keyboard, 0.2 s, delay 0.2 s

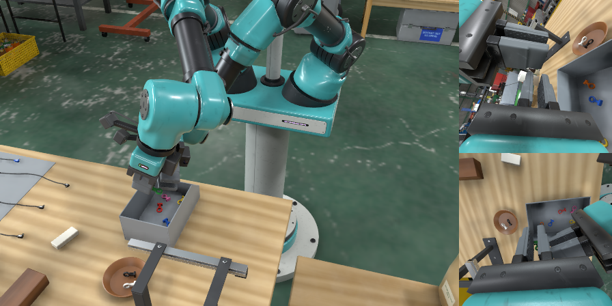R -168 533 578, -34 94 5, 23 3 97, 11. L -127 554 605, 16 13 -98, -32 94 7, 12. Camera 693, 0 62 78, 100 1 0

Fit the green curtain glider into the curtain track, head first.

R> x11
